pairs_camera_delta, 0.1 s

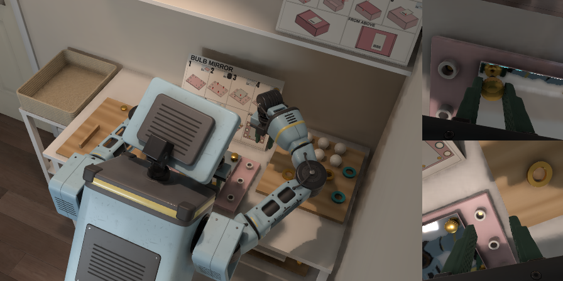R 198 7 1769, -1 68 74, 82 43 -38, 43. L 10 162 1739, -2 67 74, -89 -35 30, 27. Base. Camera 1470, 2 -68 -74

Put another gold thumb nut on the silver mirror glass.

R: position x=+0 y=+0 z=+0 | L: position x=+0 y=+4 z=+7 grip=-27 | base forward=+0 left=+0 turn_left=+0.0
